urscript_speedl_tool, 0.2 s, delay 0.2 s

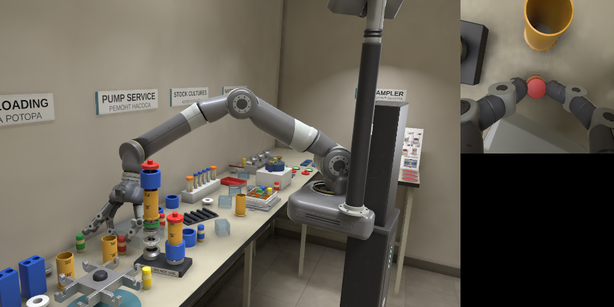R -339 527 1086, -8 93 -37, -99 -3 14, 19, tips 0 -23 176, 30 109 170, 0 19 178, -30 114 165. Base. Camera 595, 1 22 98, 100 -3 0

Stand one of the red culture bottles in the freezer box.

speedl(in_tool([0.023, 0.003, -0.053, 0.00, 0.00, 0.00]), a=5)
rq_move(249)
set_thumb([0.000, 0.000, 0.000])
set_index([0.000, -0.005, 0.001])
set_middle([0.000, 0.000, 0.000])
set_ring([0.000, -0.021, 0.011])
set_base([0.000, 0.000, 0.00])
